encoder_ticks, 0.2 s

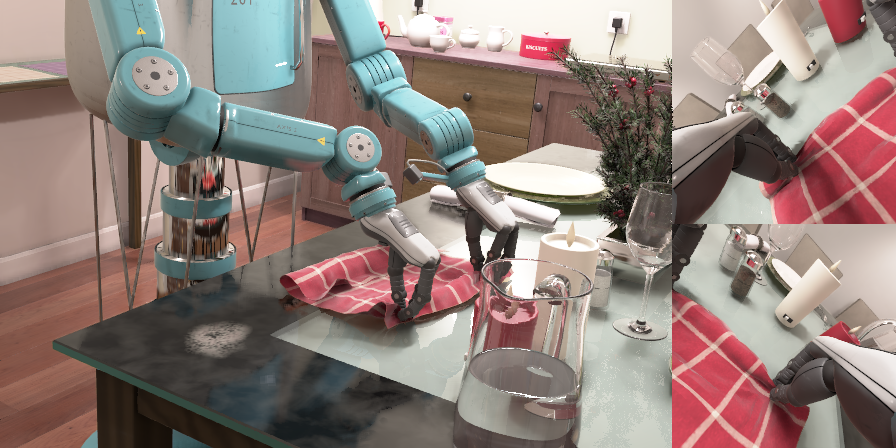R joints 41 22 -68 79 8 -60 67, 514 -119 17, -1 0 -100, 100 -5 -1, 0, tips 15 38 126, 21 51 126, 4 48 126. L joints 29 8 -41 74 -2 -58 40, 527 93 18, 0 0 -100, -100 5 0, 0, tips 15 -38 125, 22 -50 126, 4 -47 126. Torso joints 368. Base. Camera 1064 -1104 490, -54 79 -30, 81 58 6
2514,2298,1273,2945,2142,1364,2815,0,15,38,126,21,51,126,4,48,126,2373,2140,1587,2886,2030,1393,2498,0,15,-38,125,22,-50,126,4,-47,126,368,0,0,2048

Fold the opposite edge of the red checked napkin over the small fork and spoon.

2510,2317,1278,3003,2143,1326,2817,0,16,54,120,21,42,122,5,44,124,2358,2155,1590,2949,2033,1352,2495,0,16,-53,120,20,-43,123,4,-42,123,369,0,0,2048
